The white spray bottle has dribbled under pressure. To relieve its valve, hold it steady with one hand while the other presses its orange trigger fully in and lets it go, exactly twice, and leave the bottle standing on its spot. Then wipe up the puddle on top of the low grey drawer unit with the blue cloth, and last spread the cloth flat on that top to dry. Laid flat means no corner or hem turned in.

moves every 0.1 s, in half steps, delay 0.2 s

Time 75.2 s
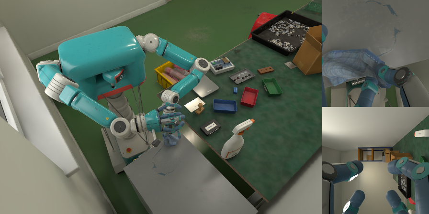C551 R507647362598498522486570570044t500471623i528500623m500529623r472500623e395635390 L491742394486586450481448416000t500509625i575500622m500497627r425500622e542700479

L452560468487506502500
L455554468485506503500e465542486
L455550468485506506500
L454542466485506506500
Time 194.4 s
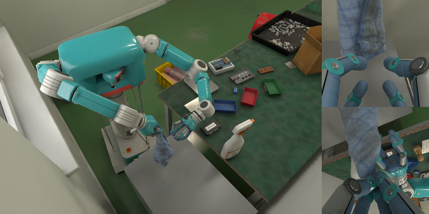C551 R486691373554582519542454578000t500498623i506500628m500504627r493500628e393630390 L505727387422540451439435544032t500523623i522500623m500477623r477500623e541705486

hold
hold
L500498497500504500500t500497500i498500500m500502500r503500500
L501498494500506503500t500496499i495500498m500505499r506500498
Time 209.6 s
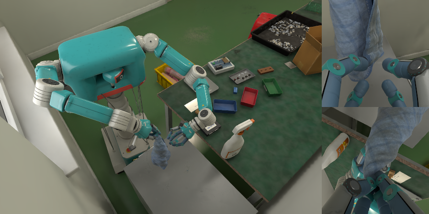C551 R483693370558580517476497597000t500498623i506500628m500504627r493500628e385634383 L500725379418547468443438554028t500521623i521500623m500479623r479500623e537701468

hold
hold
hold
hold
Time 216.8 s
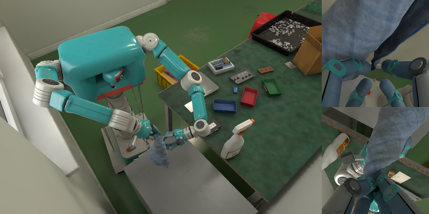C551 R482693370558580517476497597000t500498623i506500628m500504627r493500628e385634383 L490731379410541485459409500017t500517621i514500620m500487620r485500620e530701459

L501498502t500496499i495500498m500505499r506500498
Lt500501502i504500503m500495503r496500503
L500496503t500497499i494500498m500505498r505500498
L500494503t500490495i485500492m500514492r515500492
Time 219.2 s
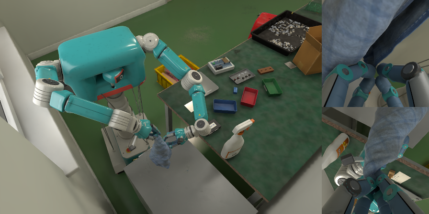C551 R482693370558580517476497597000t500498623i506500628m500504627r493500628e385634383 L491731379410541485459409500010t500512622i510500622m500489622r490500622e530701459

hold
hold
hold
hold
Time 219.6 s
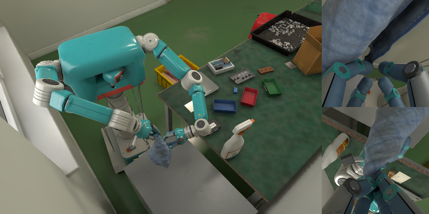C551 R482693370558580517476497597000t500498623i506500628m500504627r493500628e385634383 L491731379410541485459409500016t500515623i514500623m500486623r486500623e530701459

hold
Lt500502500i502500500m500498500r498500500
Lt500510500i511500500m500490500r489500500
L498498501t500515500i516500500m500484500r484500500
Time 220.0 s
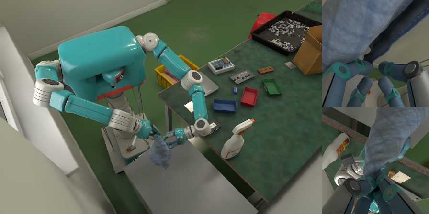C551 R482693370558580517476497597000t500498623i506500628m500504627r493500628e385634383 L491731379410541485459409500016t500515623i515500623m500485623r485500623e530701459

Lt500513500
hold
hold
hold
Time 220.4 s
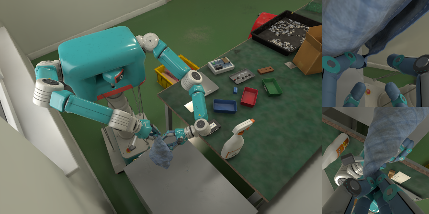C551 R482693370558580517476497597000t500498623i506500628m500504627r493500628e385634383 L490731379410541485459409500046t500530623i529500623m500471623r471500623e530701459

L497496500
L498498497
L498498497
L498498497
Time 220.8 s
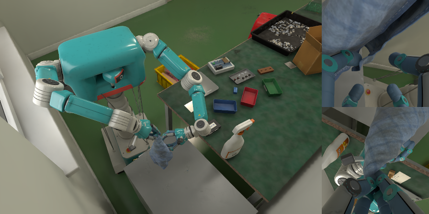C551 R482693370558580517476497597000t500498623i506500628m500504627r493500628e385634383 L490731379410541485459409500048t500531623i531500623m500469623r470500623e530701459

L497498495
L497498495
L497496495
L498498497
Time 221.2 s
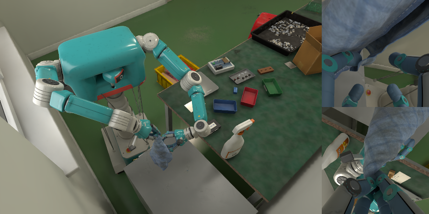C551 R482693370558580517476497597000t500498623i506500628m500504627r493500628e385634383 L490731378410541485459409500048t500531623i531500623m500469623r470500623e529701457

L497498500
L497498500
hold
hold
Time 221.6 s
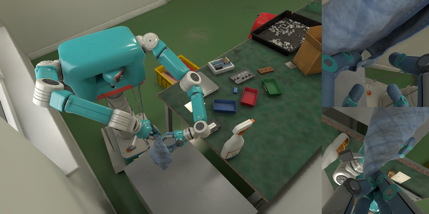C551 R482693370558580517476497597000t500498623i506500628m500504627r493500628e385634383 L489731377410541485459409500048t500531623i531500623m500469623r470500623e528701457

hold
hold
hold
hold
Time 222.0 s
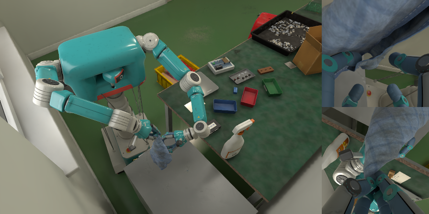C551 R482693370558580517476497597000t500498623i506500628m500504627r493500628e385634383 L489731377410541485459409500048t500531623i531500623m500469623r470500623e528701456

hold
hold
hold
hold
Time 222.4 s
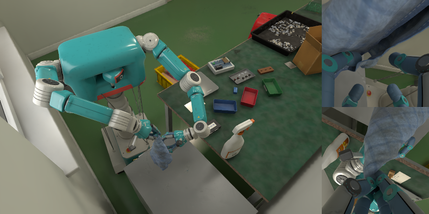C551 R482693370558580517476497597000t500498623i506500628m500504627r493500628e385634383 L489731377410541485459409500048t500531623i531500623m500469623r470500623e528701457

hold
L500496503t500499500i498500500m500501500r502500500
L500494503t500495500i495500500m500505500r505500500
L502494503
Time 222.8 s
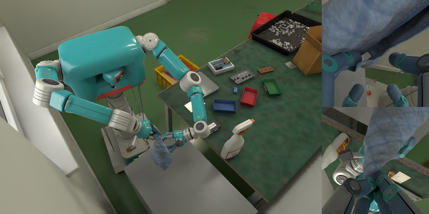C551 R482693370558580517476497597000t500498623i506500628m500504627r493500628e385634383 L489731377410541485459409500048t500530623i530500623m500469623r470500623e528701457

Lt500495500i495500500m500505500r505500500
L500494503t500495500i495500500m500505500r505500500
L501494504t500495500i495500500m500505500r505500500
Lt500495500i495500500m500505500r505500500
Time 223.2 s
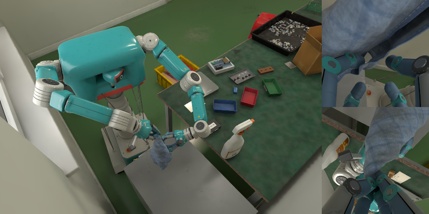C551 R482693370558580517476497597000t500498623i506500628m500504627r493500628e385634383 L490731377410541485459409500034t500523623i524500623m500476623r476500623e528701457

L501496504t500495500i495500500m500505500r505500500
L500494503t500495500i495500500m500505500r505500500
L500494503t500495500i495500500m500505500r505500500
L500494503t500495500i495500500m500505500r505500500
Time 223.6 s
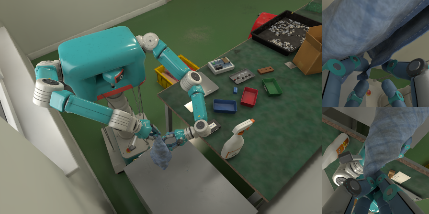C551 R482693370558580517476497597000t500498623i506500628m500504627r493500628e385634383 L490730378410541485459409500024t500518623i519500623m500481623r481500623e529701458

Lt500495500i495500500m500505500r505500500
Lt500495500i495500500m500505500r505500500
Lt500495500i494500500m500505500r506500500
Lt500495500i494500500m500506500r506500500
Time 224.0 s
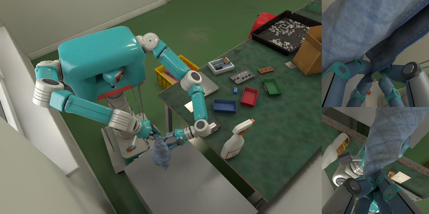C551 R482693370558580517476497597000t500498623i506500628m500504627r493500628e385634383 L490730378410541485459409500011t500511623i513500624m500487623r487500624e529701458

Lt500495500i494500500m500506500r506500500
Lt500495500i494500500m500506500r506500500
Lt500494499i493500499m500507499r507500500
Lt500493499i490500501m500509501r509500501
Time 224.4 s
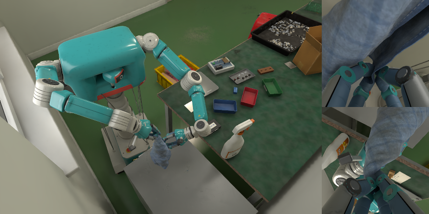C551 R482693370558580517476497597000t500498623i506500628m500504627r493500628e385634383 L490730378410541485459409500004t500508624i509500625m500491625r492500624e529701458

Lt500492499i492500500m500510500r510500500
Lt500491495i485500493m500517494r515500494
Lt500479486i464500479m500534479r533500480
Lt500470476i451500461m500548462r546500463
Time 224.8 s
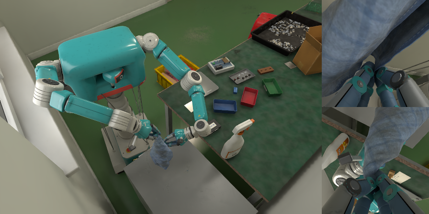C551 R482693370558580517476497597000t500498623i506500628m500504627r493500628e385634383 L490730378410541485459409500001t500506626i509500629m500492629r494500628e529701458

Lt500468474i448500454m500550455r548500456
hold
hold
hold
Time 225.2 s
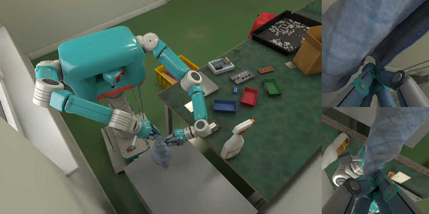C551 R482693370558580517476497597000t500498623i506500628m500504627r493500628e385634383 L490730378410541485459409500000t500505625i508500628m500494628r496500627e529701458

hold
hold
hold
hold
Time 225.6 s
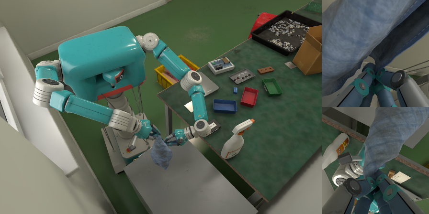C551 R482693370558580517476497597000t500498623i506500628m500504627r493500628e385634383 L490730378410541485459409500000t500505625i508500628m500494628r496500627e529701458

hold
hold
hold
hold
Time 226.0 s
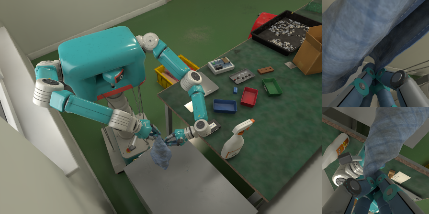C551 R482693370558580517476497597000t500498623i506500628m500504627r493500628e385634383 L490730378410541485459409500000t500505625i508500628m500494628r496500627e529701458

hold
hold
hold
hold
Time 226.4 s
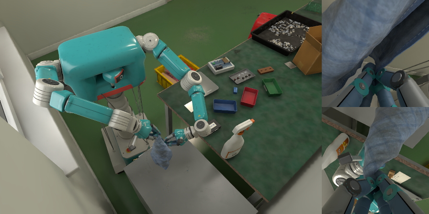C551 R482693370558580517476497597000t500498623i506500628m500504627r493500628e385634383 L490730378410541485459409500000t500505625i508500628m500494628r496500627e529701458

hold
hold
hold
hold
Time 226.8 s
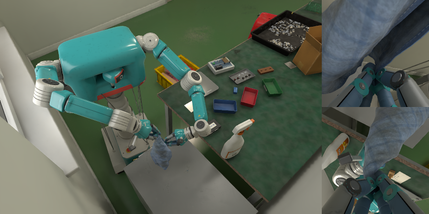C551 R482693370558580517476497597000t500498623i506500628m500504627r493500628e385634383 L490730378410541485459409500000t500505625i508500628m500494628r496500627e529701458

hold
hold
hold
hold
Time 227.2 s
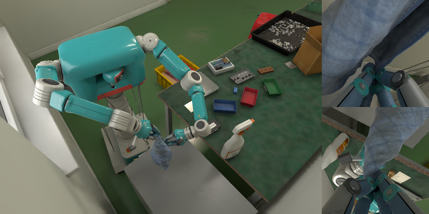C551 R482693370558580517476497597000t500498623i506500628m500504627r493500628e385634383 L490730378410541485459409500000t500505625i508500628m500494628r496500627e529701458

hold
hold
hold
hold
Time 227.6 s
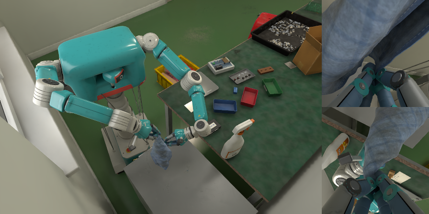C551 R482693370558580517476497597000t500498623i506500628m500504627r493500628e385634383 L490730378410541485459409500000t500505625i508500628m500494628r496500627e529701458

hold
hold
hold
hold
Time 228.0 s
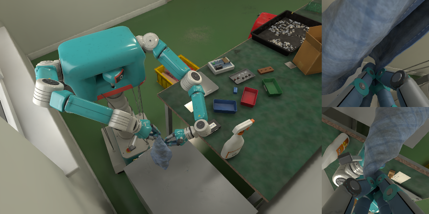C551 R482693370558580517476497597000t500498623i506500628m500504627r493500628e385634383 L490730378410541485459409500000t500505625i508500628m500494628r496500627e529701458

hold
hold
hold
hold
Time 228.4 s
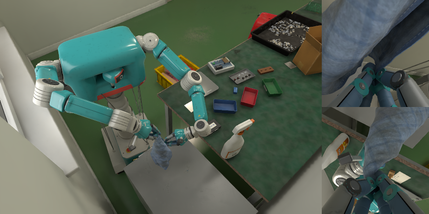C551 R482693370558580517476497597000t500498623i506500628m500504627r493500628e385634383 L490730378410541485459409500000t500505625i508500628m500494628r496500627e529701458

hold
hold
hold
hold
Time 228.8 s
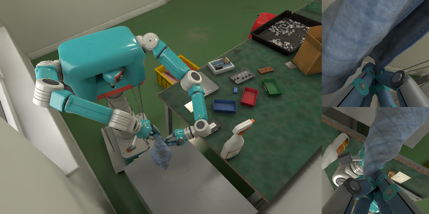C551 R482693370558580517476497597000t500498623i506500628m500504627r493500628e385634383 L490730378410541485459409500000t500505625i508500628m500494628r496500627e529701458

hold
hold
hold
hold
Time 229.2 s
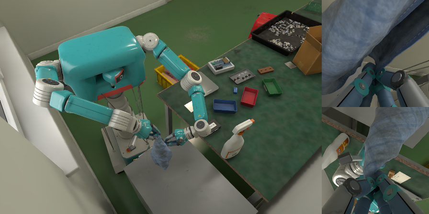C551 R482693370558580517476497597000t500498623i506500628m500504627r493500628e385634383 L490730378410541485459409500000t500505625i508500628m500494628r496500627e529701458

hold
hold
hold
hold
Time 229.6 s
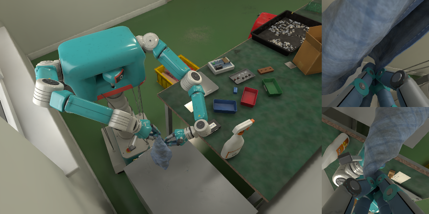C551 R482693370558580517476497597000t500498623i506500628m500504627r493500628e385634383 L490730378410541485459409500000t500505625i508500628m500494628r496500627e529701458

hold
hold
hold
hold
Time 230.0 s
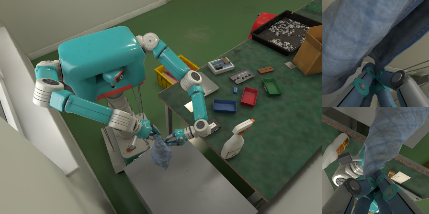C551 R482693370558580517476497597000t500498623i506500628m500504627r493500628e385634383 L490730378410541485459409500000t500505625i508500628m500494628r496500627e529701458

hold
hold
hold
hold
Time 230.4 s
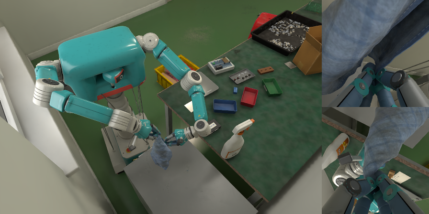C551 R482693370558580517476497597000t500498623i506500628m500504627r493500628e385634383 L490730378410541485459409500000t500505625i508500628m500494628r496500627e529701458

hold
hold
hold
hold
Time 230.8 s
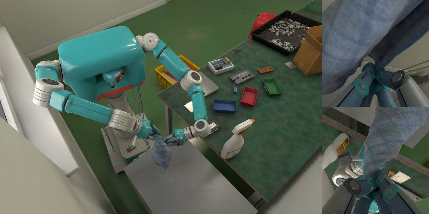C551 R482693370558580517476497597000t500498623i506500628m500504627r493500628e385634383 L490730378410541485459409500000t500505625i508500628m500494628r496500627e529701458

hold
hold
hold
hold
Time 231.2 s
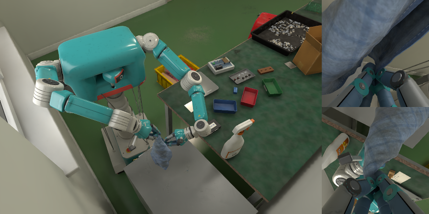C551 R482693370558580517476497597000t500498623i506500628m500504627r493500628e385634383 L490730378410541485459409500000t500505625i508500628m500494628r496500627e529701458

hold
hold
hold
hold
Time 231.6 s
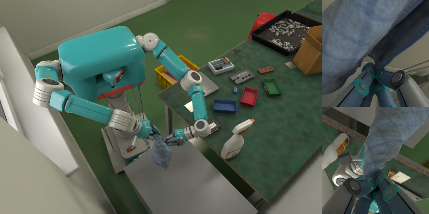C551 R482693370558580517476497597000t500498623i506500628m500504627r493500628e385634383 L490730378410541485459409500000t500505625i508500628m500494628r496500627e529701458

hold
hold
hold
hold
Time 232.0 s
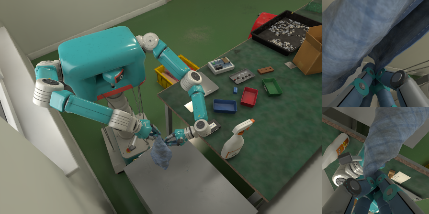C551 R482693370558580517476497597000t500498623i506500628m500504627r493500628e385634383 L490730378410541485459409500000t500505625i508500628m500494628r496500627e529701458

hold
R500496500503504500500 L503496500499498498500
R499498496508508501500 L507496503499498496500
R498500494511514502500 L511496502498498494500
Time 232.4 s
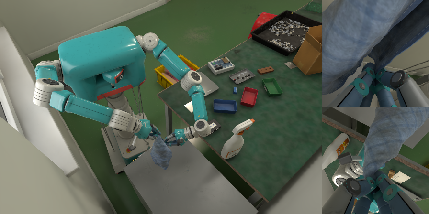C551 R482693369558580517477496597000t500498623i506500628m500504627r493500628e385634383 L490730378410541485458409500000t500505625i508500628m500494628r496500627e529701458

R499502491514520502500 L514496500497496492500
R499500488516524501500 L516494501499494491500
R498502487518526502500 L517494503499494491500
R498502487520526500500 L518492502497496490500
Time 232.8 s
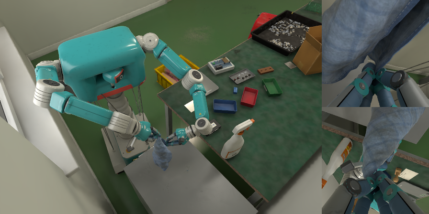C551 R483694367559579517491485599000t500498623i506500628m500504627r493500628e385635382 L493730378413546482453412500000t500505625i508500628m500494628r496500627e532699460

R498504487518526502500 L518492502497496490500
R498504487520526503500 L520492500497494490500
R500504490520526503500 L518492502497494490500
R500504490518526502500 L518492502497496490500
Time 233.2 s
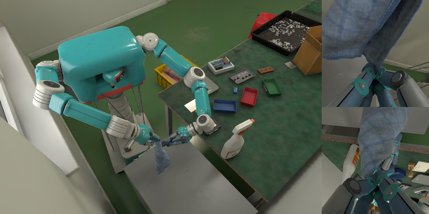C551 R482695364562577517513469594000t500498623i506500628m500504627r493500628e385636382 L498729378418553477446416500000t500505625i508500628m500494628r496500627e535697462

R501504487518526502500 L517490500497496490500
R500504486518526502500 L517490500497494490500
R499506488518526502500 L517490500496494491500
R500506490518526502500 L517490500496494491500
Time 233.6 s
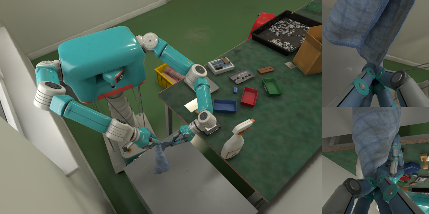C551 R483697360564575515532456584000t500498623i506500628m500504627r492500628e385637382 L503727377424559473439421499000t500505625i508500628m500494628r496500627e537694464

R500506490520526503500 L517490500497494490500
R499506488520526503500 L517490500497496490500
R499506488518526502500 L517490500497496490500
R500508490518526502500 L516488498497494490500
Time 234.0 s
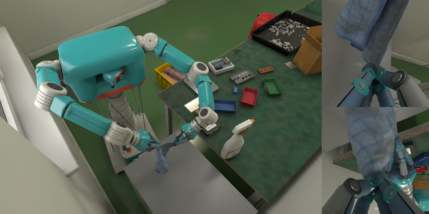C551 R483699358565574514546446570000t500498623i506500628m500504627r492500628e386638381 L506726377429563469434425498000t500505625i508500628m500494628r496500627e539692466

R501508492518526502500 L514488500497494490500r548500456
R500508490518526502500 L514486500497496490500
R500508490518526502500 L516486498497496490500
R501508492520526503500 L516488498497494490500
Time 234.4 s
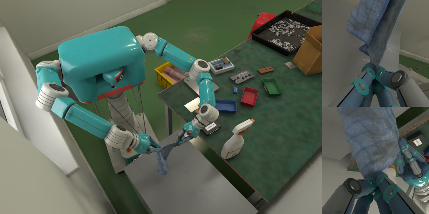C551 R483701355567573511559438551000t500498623i506500628m500504627r492500628e387639382 L510724376435568465428430497000t500504625i508500628m500494628r495500627e541689468

R503508490520526503500 L516488498497494490500
R503508490518526502500 L515486497497494490500
R501508492518526502500 L512486496497496490500
R501508492518526502500 L513486498497496490500
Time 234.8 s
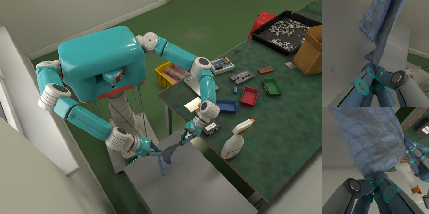C551 R484704353568573509569433528000t500498623i506500628m500504627r492500628e388641382 L514722375443572461423436495000t500504624i508500628m500494628r495500627e543686469

R503508493518526502500 L515486497497494490500
R504510492518526502500 L515486497497494490500
R504510492518526502500 L512486496497496490500
R504510492520526503500 L512486496497494490500
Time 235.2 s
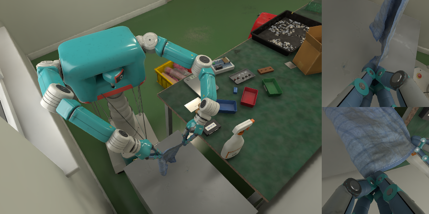C551 R485707351568573506573432501000t500498623i506500628m500504627r492500628e390642383 L517719374451576457418443493000t500504624i508500628m500494628r495500627e544683469

R504510492520528503500 L514486495497494490500
R504510495518526502500 L514486495497494490500
R504510492518526502500 L512484496497496490500
R505512494518526502500 L511484495497496490500
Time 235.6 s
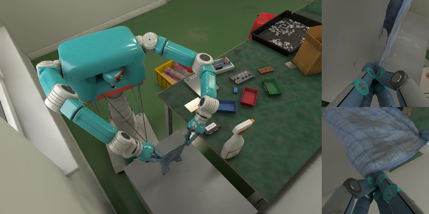C551 R486709349568573503572434479000t500498623i506500628m500504627r492500628e393644384 L520717373458578454415449490000t500504624i508500628m500494628r495500627e544680470

R505510494518526502500 L512486496496494491500
R504510495517524503500 L509486496496494491500
R504508495514522502500 L509486496499496491500
R503506498511516502500 L508488497500498493500
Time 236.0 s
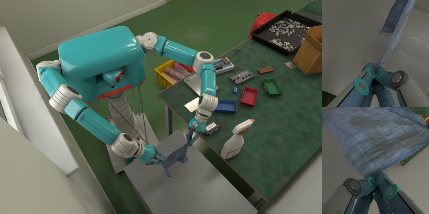C551 R488712347567574500567440456000t500498623i506500628m500504627r492500628e396647386 L523715371466580451411455488000t500504624i508500628m500494628r495500627e545678470

R502504499508512501500 L504492499499498496500
L503494500
hold
hold
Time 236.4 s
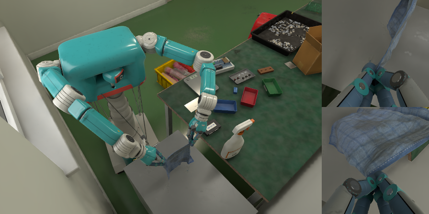C551 R489714347566575499563444446000t500498623i506500628m500504627r492500628e398648387 L524714370470581450410458487000t500504624i508500628m500494628r495500627e545677469

hold
hold
R498496501500500500500
hold
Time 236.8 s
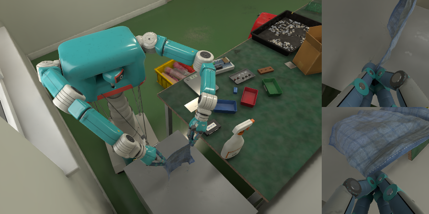C551 R489714347567575499563444446000t500498623i506500628m500504627r492500628e398648387 L524714370470581450410458487000t500504624i508500628m500494628r495500627e545677469

hold
hold
hold
hold
